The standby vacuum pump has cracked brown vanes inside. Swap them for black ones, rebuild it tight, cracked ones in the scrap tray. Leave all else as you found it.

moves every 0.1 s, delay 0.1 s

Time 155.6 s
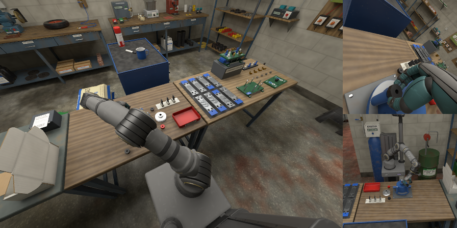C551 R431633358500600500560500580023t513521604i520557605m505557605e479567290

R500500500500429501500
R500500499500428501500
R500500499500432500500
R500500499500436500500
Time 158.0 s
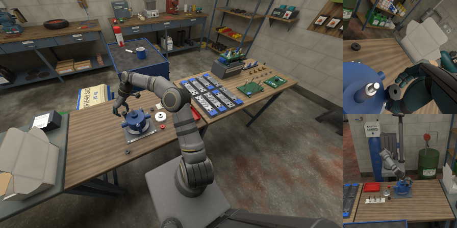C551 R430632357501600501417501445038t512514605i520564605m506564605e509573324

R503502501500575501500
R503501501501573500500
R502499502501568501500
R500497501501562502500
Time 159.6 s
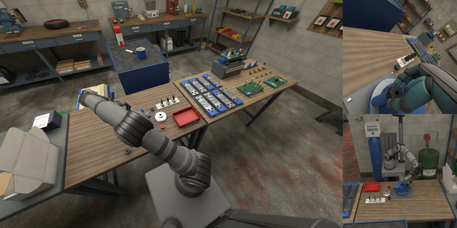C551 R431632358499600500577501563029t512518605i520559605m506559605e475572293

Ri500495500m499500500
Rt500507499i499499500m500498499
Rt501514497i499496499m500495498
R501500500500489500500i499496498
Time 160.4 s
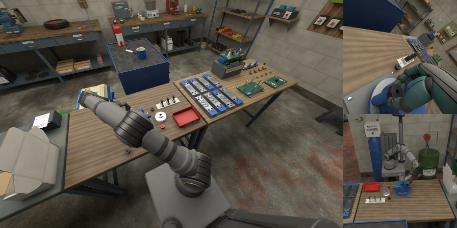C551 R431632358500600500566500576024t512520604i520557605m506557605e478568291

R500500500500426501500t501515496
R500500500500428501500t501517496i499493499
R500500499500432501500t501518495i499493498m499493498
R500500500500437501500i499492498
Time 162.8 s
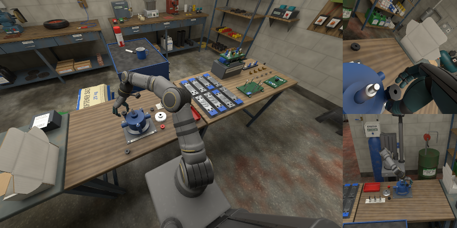C551 R430632357501600501416501445038t512513604i520565605m505564605e509572324

R503501501500570500500m501500500
R503501501500568500500
R502500501501564501500
R500498501501560501500
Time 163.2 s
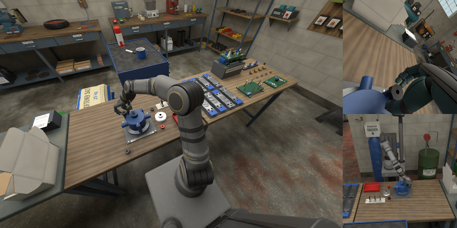C551 R431633357502600499402502521039t513513604i520565605m505564605e512557308

R499497501501557502500
R499496501501556501500
R499496501502557501500
R500497502502562500500
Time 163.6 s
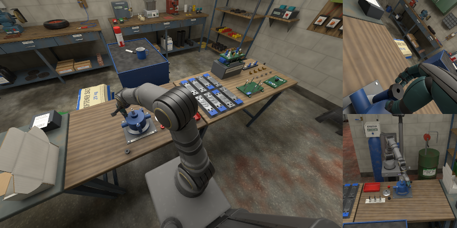C551 R431633357501600498430502571039t513513604i520565605m506564605e504552293

R500497503503566499500
R500497503503569499500
R500498502503570499500t500504500i500496500m500496500
R500499500502570499500t500505500m500495500
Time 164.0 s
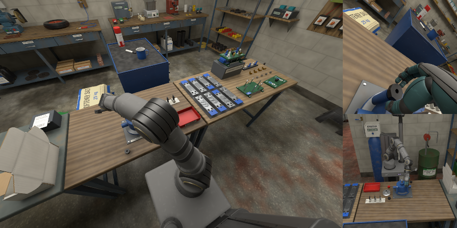C551 R431633358499600497491503600039t513513604i520565605m506564605e492556287

R500500499501562498500t500505500i500496500
R500500498500541499500t500504500i500496500m500495500
R500500498500521499500t500504500i500496500m500495500
R501500499t500504500i500496500
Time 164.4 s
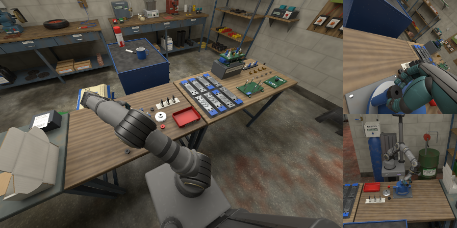C551 R431632358499600500565500576029t513518604i520560605m506559605e478568290

Rt500499500i500496500m500501500
Rt500501499i500501500m500498499
R500500500500498500500t501508498i499498499m499495498
R500500501500482500500t501513497i499496499m499493498
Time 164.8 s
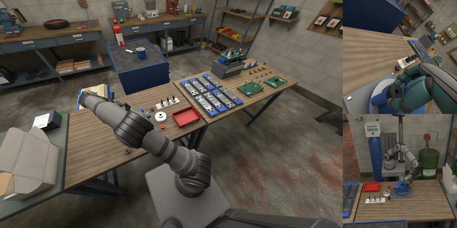C551 R431632357500600500570500571027t513519604i520558605m506558605e477570291

R500499501500461500500t501511498i499495499
R501499501500443500500
R501499501500435500500
R500499500500431500500
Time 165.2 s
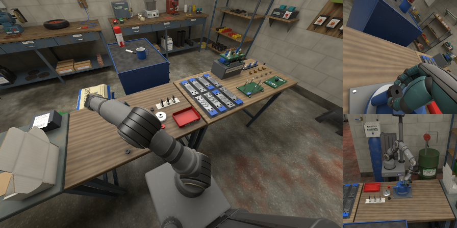C551 R431632358500600500534500594024t513520604i519557605m505556605e483563288

R500500500500431500500t500513497i500495499
R500500499500434501500t500514497m500494498
R500500500500438501500t499512497m500495498
R500500500500442501500t500513497i499494499m500494498
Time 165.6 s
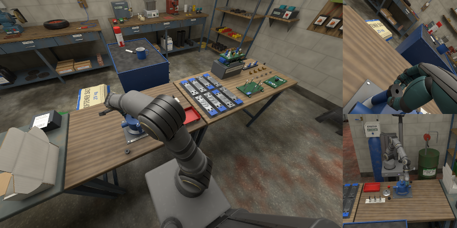C551 R431632357501600499460502592023t513521604i520557605m505557605e497553288

R500500501501443501500t500514496i499492498m500492497
R500500501501444501500
R500500501500441501500
R500499501499436501500
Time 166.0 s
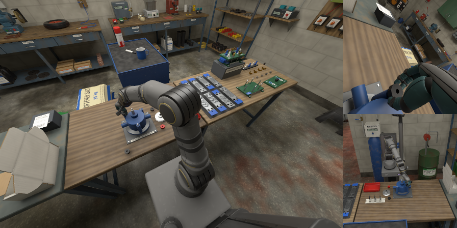C551 R431632357502600500413502550023t512522604i520557605m505557605e507553298

R499498501498432502500
R500498501498430502500
R500498501498430502500
R500499501498430501500t501513497i499495499m500494499
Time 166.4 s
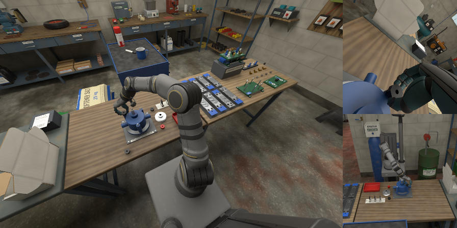C551 R431632357502600501403502477023t512521604i520556605m505556605e512562315

R501499501498434501500t500506499i500498500m500498500
R501500500499439500500t499500500i500501500m500501500
R501500500499449500500t498499500m500502500
R502501499499468499500t498498500i500501500m500503500
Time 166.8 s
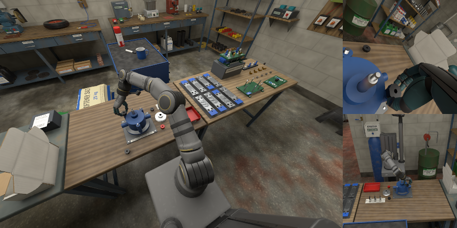C551 R430632357500600501443501418025t513520604i520558605m505556605e503579327

R502501499499491499500t499498500i500501500m500503500
R502500500499519499500t499496500i500504500m500505500
R502500500500541500500t500495500i500505500m500505500
R502499500499557500500t500497500m500505500
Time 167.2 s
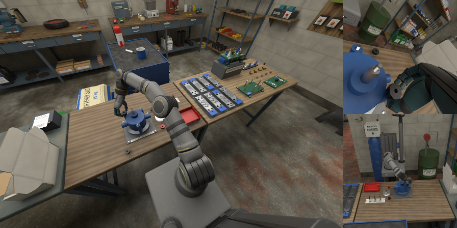C551 R431632357500600500449500414032t512516604i520561605m505561605e496586327

R502500499499566500500
R502500500499571500500m501502500
R502501500500574500500
R503501501500574500500
